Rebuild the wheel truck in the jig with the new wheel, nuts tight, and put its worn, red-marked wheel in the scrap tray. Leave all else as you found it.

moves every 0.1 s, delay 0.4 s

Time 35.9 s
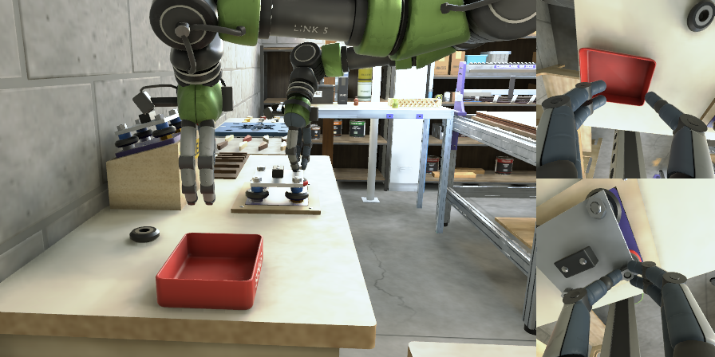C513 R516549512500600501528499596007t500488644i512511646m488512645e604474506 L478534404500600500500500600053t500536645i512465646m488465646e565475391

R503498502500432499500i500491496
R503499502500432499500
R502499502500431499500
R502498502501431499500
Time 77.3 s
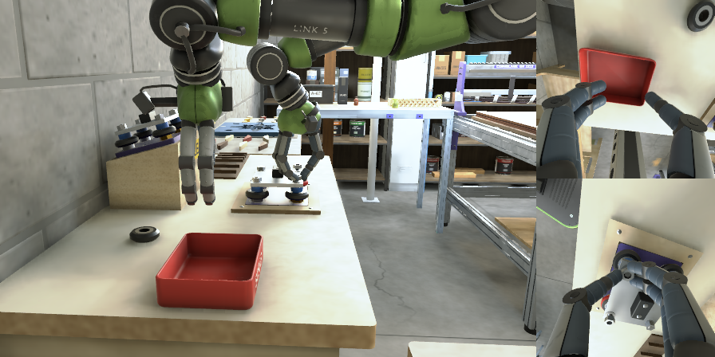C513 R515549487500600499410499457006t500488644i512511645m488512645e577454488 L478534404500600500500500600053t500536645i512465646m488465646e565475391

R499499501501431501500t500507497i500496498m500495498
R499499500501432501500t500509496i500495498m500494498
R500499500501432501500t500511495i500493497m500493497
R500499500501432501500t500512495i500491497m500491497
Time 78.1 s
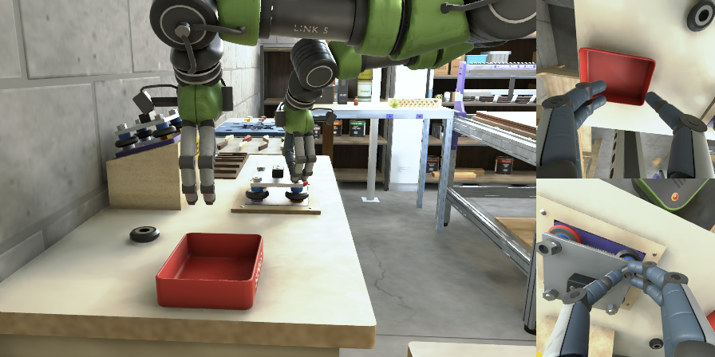C513 R514549487501600500546499411007t500488644i512512645m488512645e605474488 L478534404500600500500500600053t500536645i512465646m488465646e565475391

hold
hold
R501499501t500510496i500493497m500493497
R501499501500499500500t500508497i500495498m500494498
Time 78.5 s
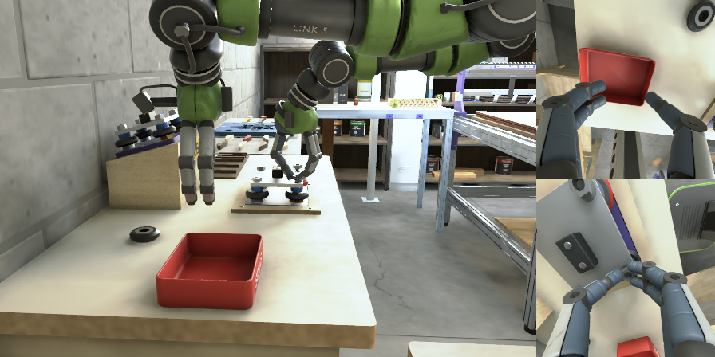C513 R514549487501600500595499469006t500488644i512511645m488512645e615478492 L478534404500600500500500600053t500536645i512465646m488465646e565475391

hold
hold
Ri500494498
hold
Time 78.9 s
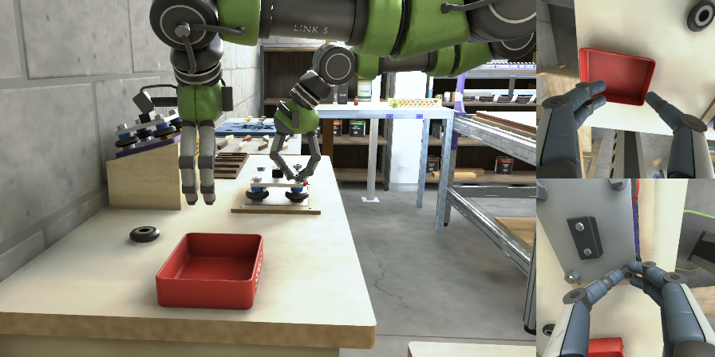C513 R514549486500600500600500492006t500488644i512511645m488512646e617479493 L478534404500600500500500600053t500536645i512465646m488465646e565475391

Rt500507498
Rt500503499i500498499m500497499
R501499501500501500500t500499500i500501500m500501500
R501499501500502500500t500498500i500502500m500502500
R501498501500504500500t500497500i500503500m500503500
R502497501500517500500t500497500i500504500m500503500
R502495501500534500500i500503500
R502495501500550500500m500502500
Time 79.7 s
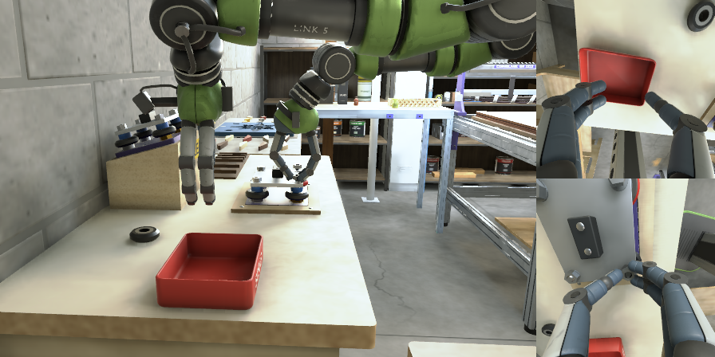C513 R514549486500600500600500492008t500487645i512512646m488513646e617479493 L478534404500600500500500600053t500536645i512465646m488465646e565475391

R502496501500560501500t500498500i500501500
R502498502500565501500t500497500i500502500
R501498502501567501500t500497501i500502501
R501499501501568500500m500501500
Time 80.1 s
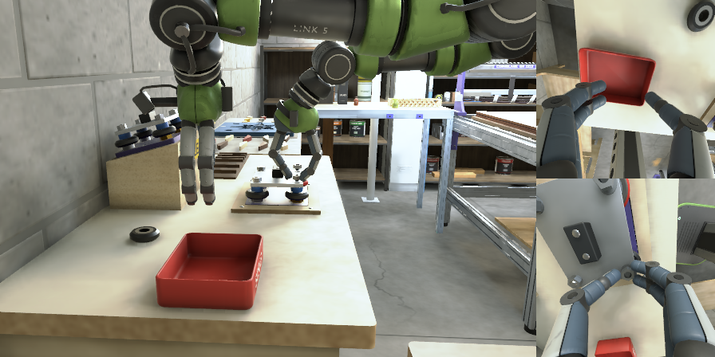C513 R514548487500600500597500475015t500484645i512516646m488517646e616479493 L478534404500600500500500600053t500536645i512465646m488465646e565475391

R502499501501568500500
R502499501500568500500t500499500
R503498501500568500500
R503498500500568500500
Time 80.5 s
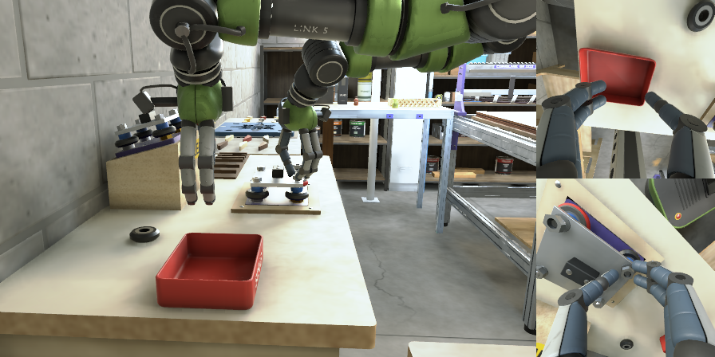C513 R515548487500600500556500417019t500482645i512518646m488518646e608476489 L478534404500600500500500600053t500536645i512465646m488465646e565475391

R503498500500567500500
R503498500500567500500
R503498500500567499500
R503498500500568499500
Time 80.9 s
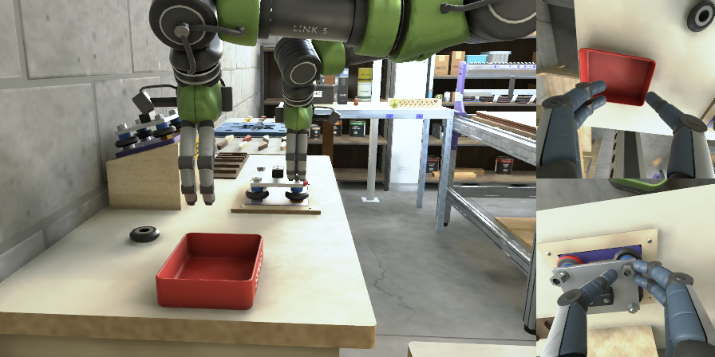C513 R515548487499600500480500402021t500480645i512519647m488519646e593467486 L478534404500600500500500600053t500536645i512465646m488465646e565475391

R503498500500568500500
R503498500500568500500
R503498500499567500500
R502498500499567500500
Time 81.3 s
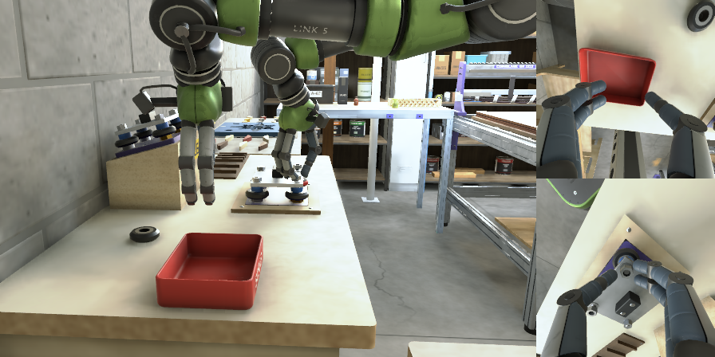C513 R515548487499600500417499445022t500480645i512519647m488519646e580457487 L478534404500600500500500600053t500536645i512465646m488465646e565475391

R502499499499567500500
R501499499499568500500
R501499499499568500500
R501499499499568501500
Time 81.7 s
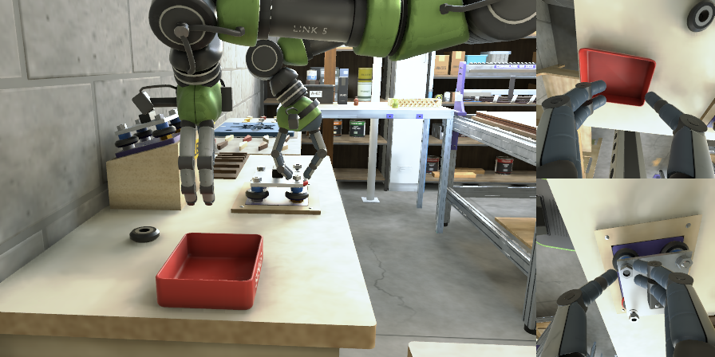C513 R515548486499600501402499521022t500480645i512519647m488519646e577454493 L478534404500600500500500600053t500536645i512465646m488465646e565475391

R501499500500567501500
R501499500500567501500
R501499501499567501500
R501499501499568501500
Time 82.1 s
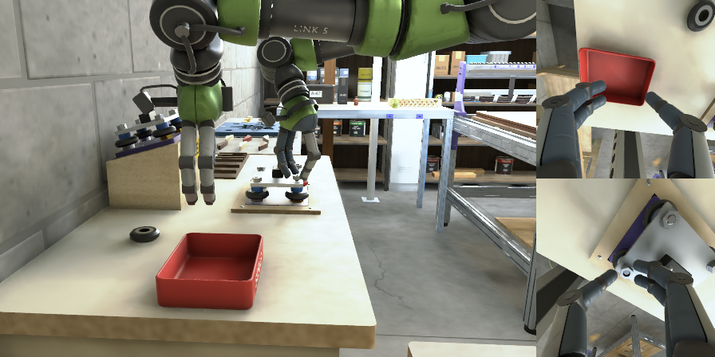C513 R515548486500600501446499584022t500480645i512519647m488519646e588464498 L478534404500600500500500600053t500536645i512465646m488465646e565475391

R501499501499568501500
R500499500500566501500
R500500500500563501500
R499499500500556502500
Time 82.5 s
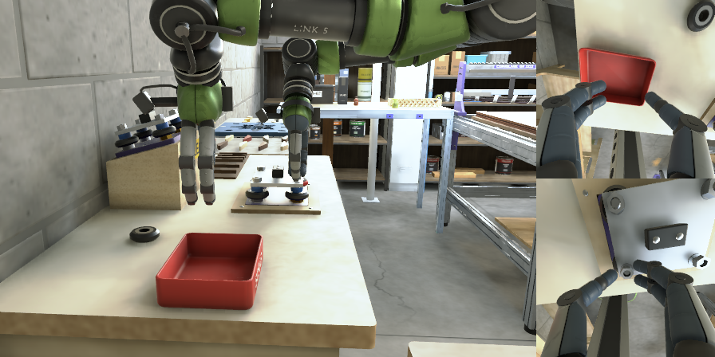C513 R514548486500600501522499598022t500480645i512519647m488519646e603473498 L478534404500600500500500600053t500536645i512465646m488465646e565475391

R499499500500538502500
R500499500500520502500
hold
hold
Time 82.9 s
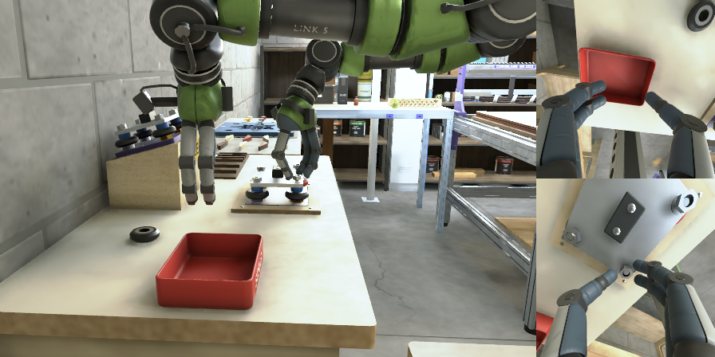C513 R514548486501600501584499554022t500480645i512519647m488519646e614478496 L478534404500600500500500600053t500536645i512465646m488465646e565475391

hold
R502499500
hold
R502500500t500504500i500495500m500496500
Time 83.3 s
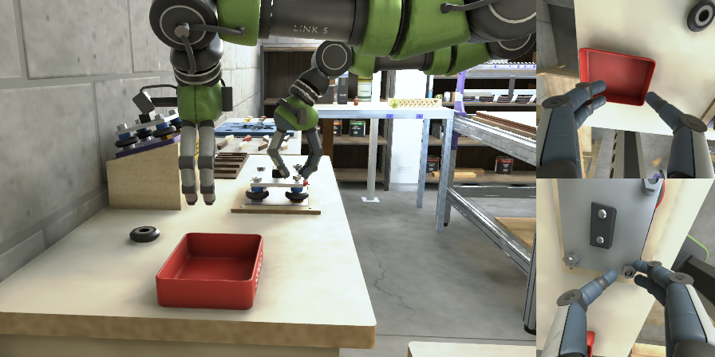C513 R514548486499600500597501523022t500480645i512519647m488519646e617479495 L478534404500600500500500600053t500536645i512465646m488465646e565475391

R502503500500502499500
R502505500499503499500t500504500i500495500m500496500
Rt500504500i500495500m500496500
R501502501500500500500t500504500m500496500
R501500501500498500500t500501500i500499500m500501500
R501500500500493500500t500505497i500495497m500496498
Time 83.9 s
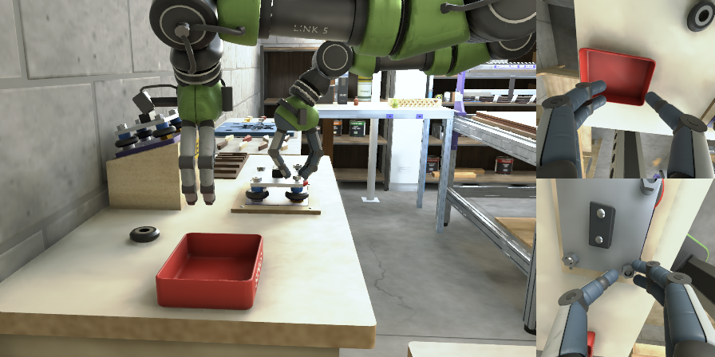C513 R514548486500600501597500523017t500482645i512516647m488517646e617479495 L478534404500600500500500600053t500536645i512465646m488465646e565475391

R501499500500477500500t500511495i500490496m500491497
R502499500500460500500t500515493i500487494m500488495
R502499499500445500500t500514494i500489495
R502499499499437500500i500489496
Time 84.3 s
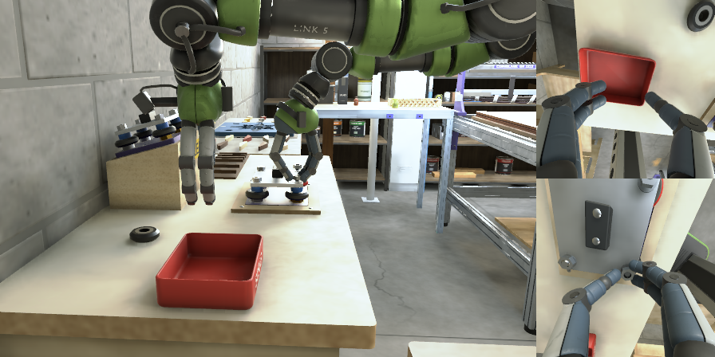C513 R514549486500600500598500521011t500485646i512513647m488514647e617479495 L478534404500600500500500600053t500536645i512465646m488465646e565475391

R502498499499433500500i500490496m500490496
R503498499499431500500
R503498500499430500500
R503498500499430500500
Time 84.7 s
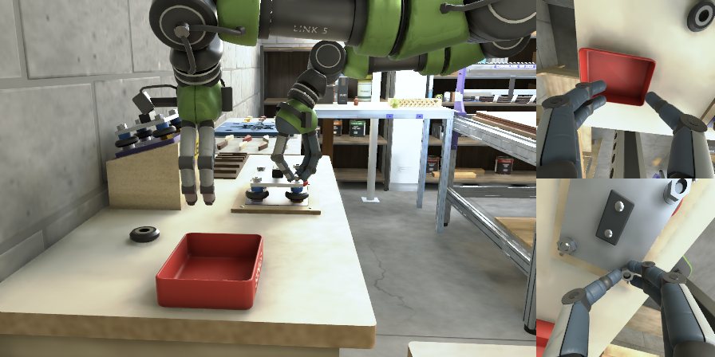C513 R514549486501600501583499555008t500486644i512510646m488512646e614478496 L478534404500600500500500600053t500536645i512465646m488465646e565475391

R503498500499430500500
R503498500499430499500
R503498501499430499500
R503498501499431499500
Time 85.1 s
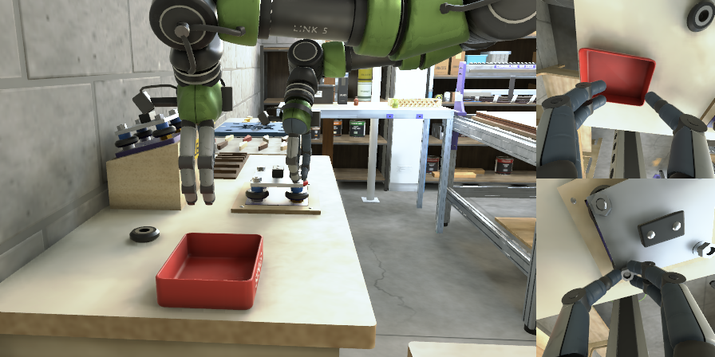C513 R515549486500600502519498598007t500487644i512510646m488512645e602473498 L478534404500600500500500600053t500536645i512465646m488465646e565475391

R503498502499431499500
R503497502500431500500
R503497502500430500500
R503497502500430500500
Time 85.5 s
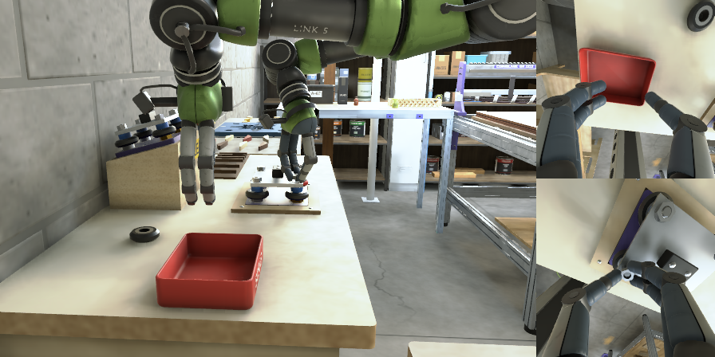C513 R515549486500600501441499581007t500487644i512510646m488512645e586463497 L478534404500600500500500600053t500536645i512465646m488465646e565475391

R502497502500430499500
R502498503501430499500
R501498503501431500500
R501497502501431500500
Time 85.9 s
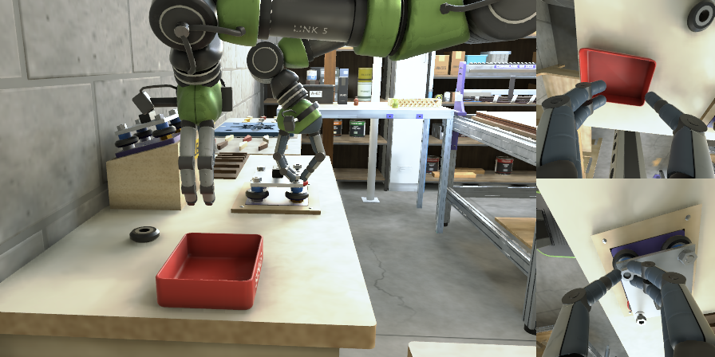C513 R515549486499600500401499513007t500487644i512510646m488512645e576453493 L478534404500600500500500600053t500536645i512465646m488465646e565475391

R501497502501431500500
R500498502501430500500
R500499502501430500500
R500499501500430500500
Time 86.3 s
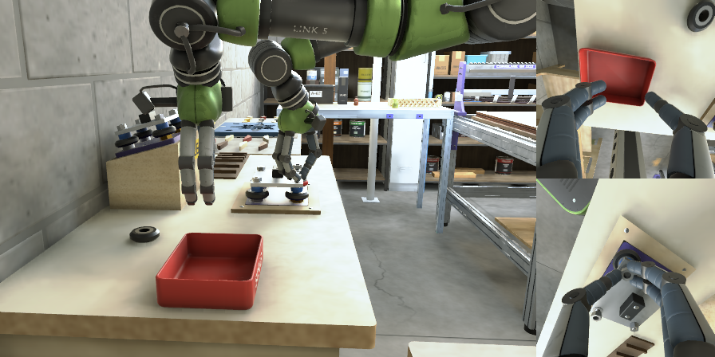C513 R515549487500600499423500436007t500487644i512510646m488512645e580457487 L478534404500600500500500600053t500536645i512465646m488465646e565475391

R500499501500431500500
R500499500500431501500
R501500501501447501500
R501501501501469501500
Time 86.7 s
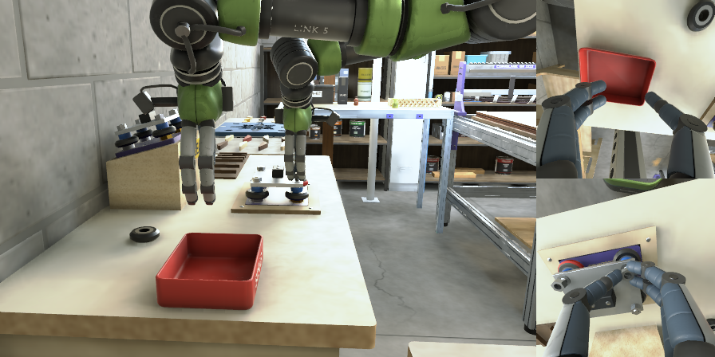C513 R515549487500600499493500400006t500488644i512510646m488512645e595468486 L478534404500600500500500600053t500536645i512465646m488465646e565475391

R501501501500488501500
hold
Rt500510496m500489496
Rt500506498i500494498m500492498
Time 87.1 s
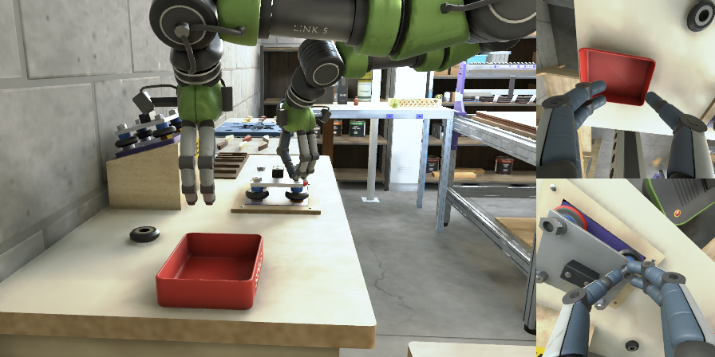C513 R514549487501600500565499424006t500488644i512510646m488512645e609476489 L478534404500600500500500600053t500536645i512465646m488465646e565475391

Rm500492497
hold
Rt500505498i500496498m500495498
Rt500501500i500499500m500499500
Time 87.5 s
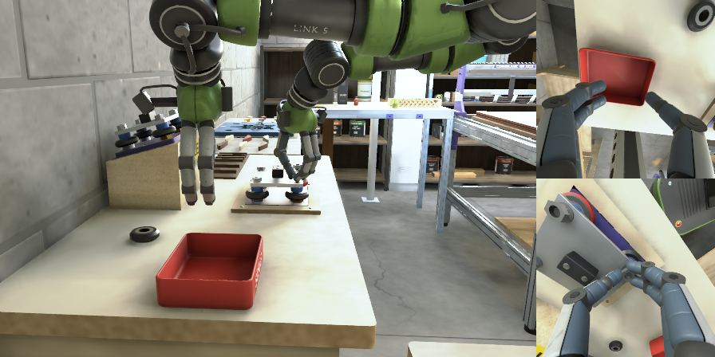C513 R514549487500600500573500432006t500488644i512510646m488512646e611477490 L478534404500600500500500600053t500536645i512465646m488465646e565475391

Rt500499500i500501500m500501500
Rt500498500i500502500m500502500
Rt500497500i500504500m500503500
Rt500494500i500508500m500505500
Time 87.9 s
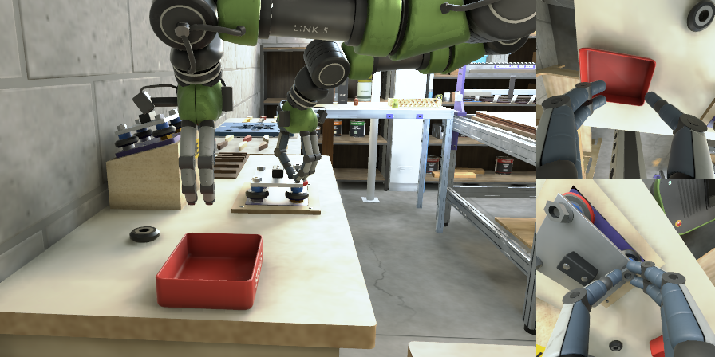C513 R514549487500600500573500432006t500488644i512510646m488513646e611477490 L478534404500600500500500600053t500536645i512465646m488465646e565475391

Rt500493501i500510500m500507500
Rt500494501i500510500m500507500
Ri500505500m500503500
Ri500501500
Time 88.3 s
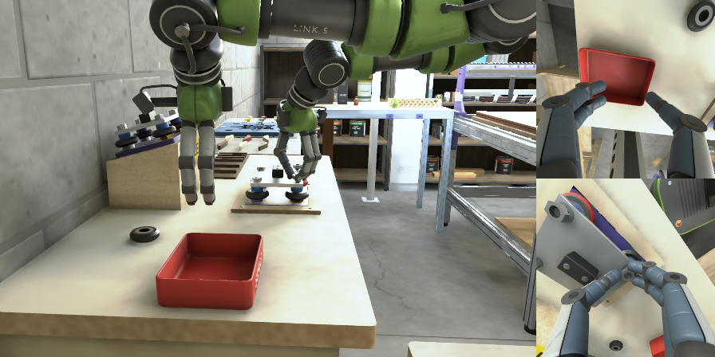C513 R514549487500600500573500431011t500486644i512512646m488515646e611477490 L478534404500600500500500600053t500536645i512465646m488465646e565475391

Rt500499500
Rt500499500
hold
hold
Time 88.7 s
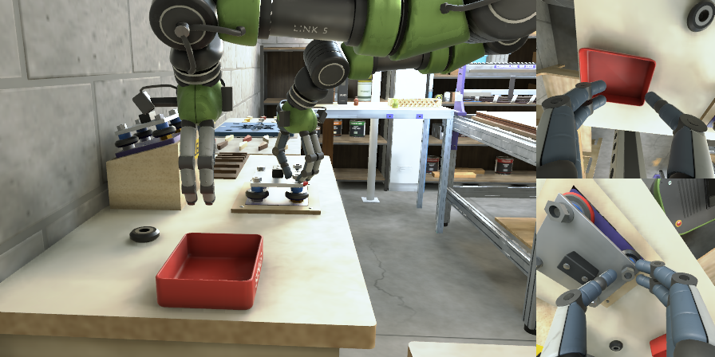C513 R514549487500600500573500431027t500478645i512522646m488522646e611477490 L478534404500600500500500600053t500536645i512465646m488465646e565475391

R501497500
R501491500
R501483500
R502476501
R502475501
R502482501
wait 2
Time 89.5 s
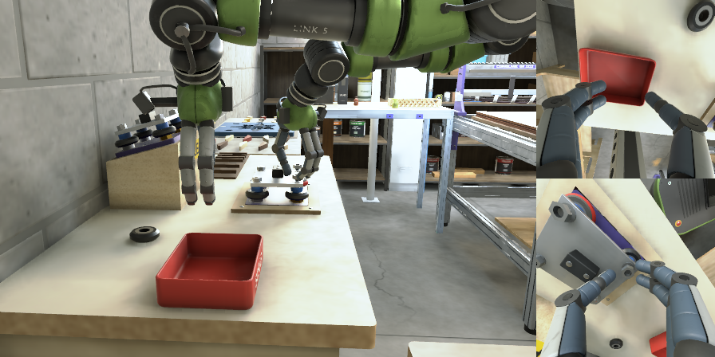C513 R514547487500600500573500431027t500478645i512522646m488522646e611477490 L478534404500600500500500600053t500536645i512465646m488465646e565475391

hold
B502500500
B510503501
B522507501
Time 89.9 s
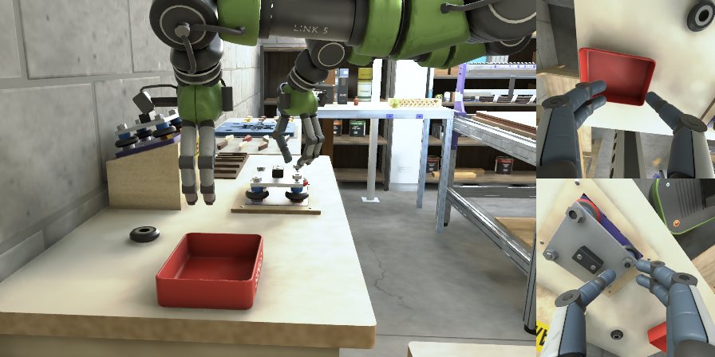C513 R514540487500600500573500431027t500478645i512522646m488522646e612477490 L478534404500600500500500600053t500536645i512465646m488465646e565475391

B533511502
B538512502
B537512502
B528509501
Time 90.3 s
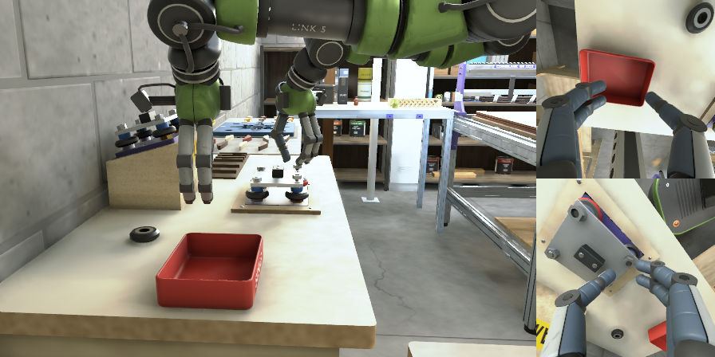C513 R513540487500600500573500432027t500478645i512522646m488522646e611477490 L477533404500600500500500600053t500536645i512465646m488465646e563475392

B514505500
hold
hold
hold
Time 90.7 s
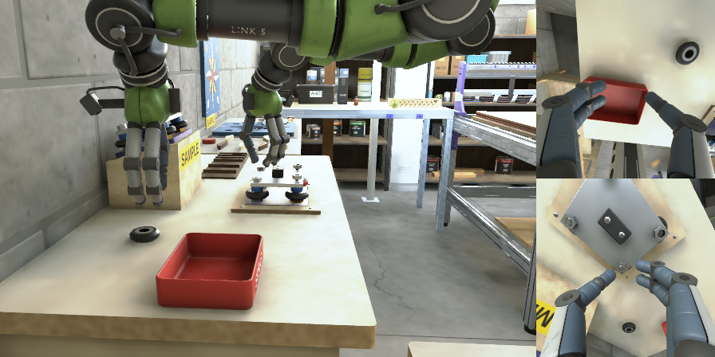C513 R494541488501600500573499432027t500478645i512522646m488522646e595477491 L459535405501600500499500600053t500536645i512465646m488465646e548475392

hold
hold
hold
hold
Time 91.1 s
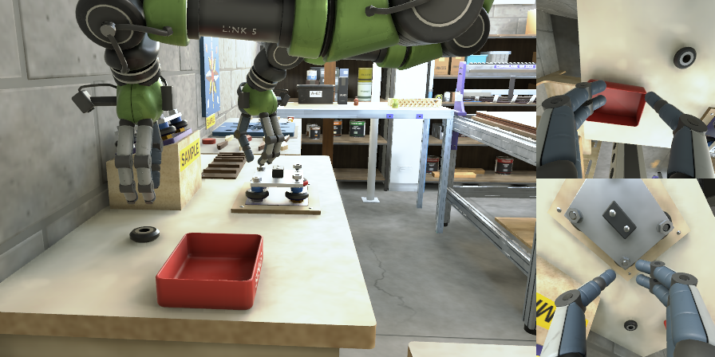C513 R495540488500600500573500432027t500478645i512522646m488522646e593478492 L460533404500600500499500600053t500536645i512465646m488465646e546475392

hold
hold
hold
hold
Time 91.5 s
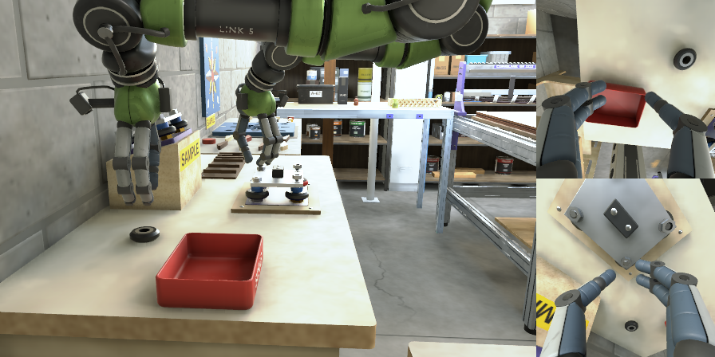C513 R493541488501600500573499432027t500478645i512522646m488522646e591477491 L458535405501600500499500600053t500536645i512465646m488465646e545475392

hold
R499501501500522500500
R500501500500544500500
R501500500500561500500
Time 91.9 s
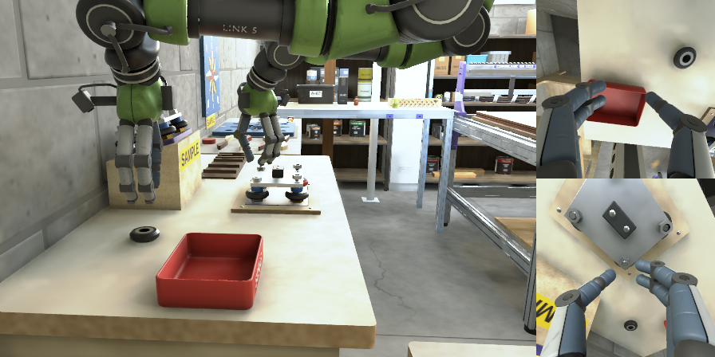C513 R494540488500600500573500432027t500478645i512522646m488522646e592477491 L459534404500600500499500600053t500536645i512465646m488465646e545475392

R501500500500566501500
R502500501499567503500
R502500501498567505500
R502500502496567507500
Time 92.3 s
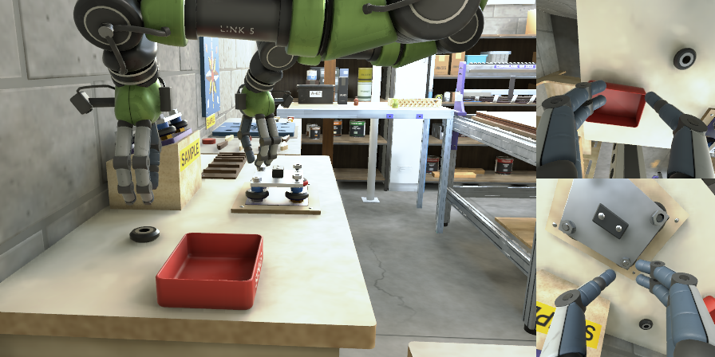C513 R494541488500600499551499414027t500478645i512522646m488522646e589476490 L458534405500600500499500600053t500536645i512465646m488465646e545475392

R501500502495567509500
R502501502493567510500
R502501501491566510500
R502501501488566509500
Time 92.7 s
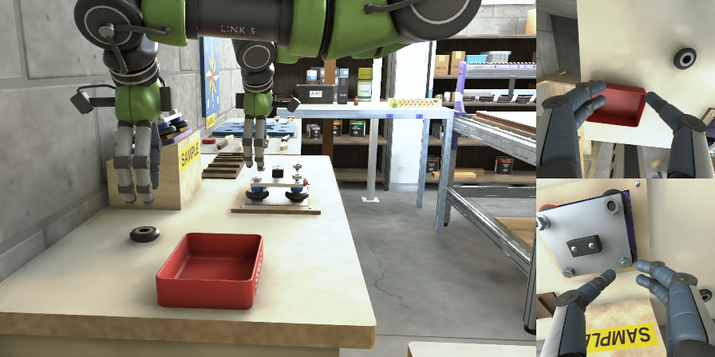C513 R494541487496600499475498403027t500478645i512522646m488522646e577470488 L458534404500600500499500600053t500536645i512465646m488465646e545475392

R502501501486566507500
R502501502487566501500
R501500502487566495500
R499500501488566490500
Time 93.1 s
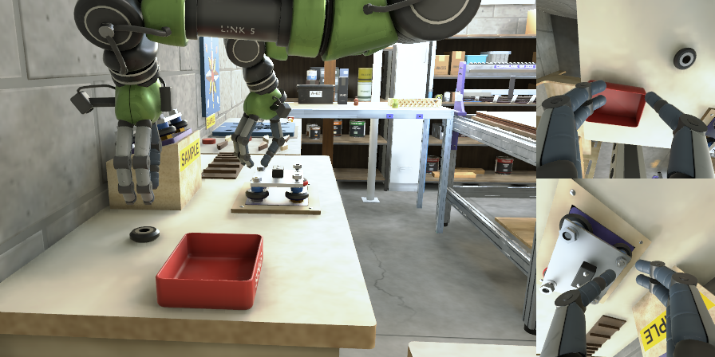C513 R493542487482598498415484449027t500478645i512522646m488522646e573468490 L458534405500600500499500600053t500536645i512465646m488465646e545475392

R499500500490566488500
R500501500492567487500
R501501500494567488500
R502501500496567490500
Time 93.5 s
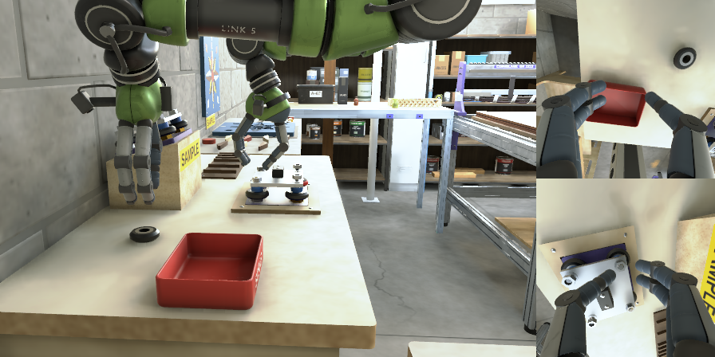C513 R493542488480598499405481525027t500478645i512522646m488522646e573468495 L458534405500600500499500600053t500536645i512465646m488465646e545475392

R502501500497567493500
R502500500498567496500
R502501500499567499500
R502501500499567500500
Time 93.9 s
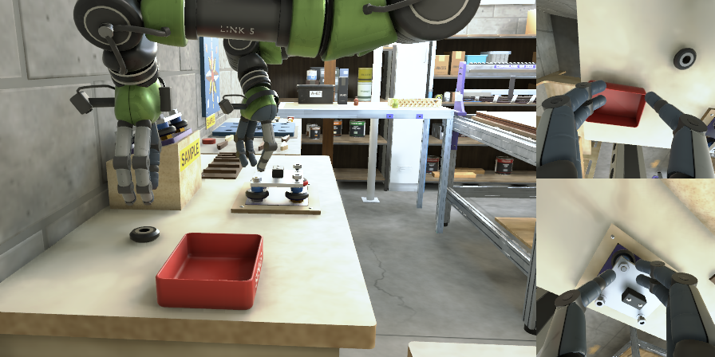C513 R493543488495600501450497586027t500478645i512522646m488522646e571467499 L458534405500600500499500600053t500536645i512465646m488465646e545475392

R502501500500567501500
R502502500500565501500
R501504500500560501500
R500509499499542501500
